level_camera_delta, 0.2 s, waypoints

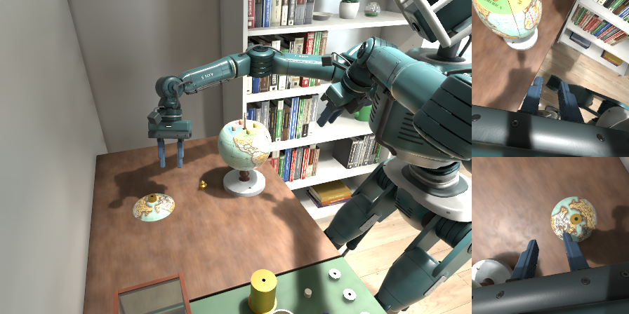R -185 481 730, -2 93 -36, -100 -1 5, 39. L 233 347 730, -26 88 40, 83 -1 56, 26. Base. Camera 616, 0 53 85, 100 1 0

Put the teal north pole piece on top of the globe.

R474523488493543501500 L500500500 B500500500
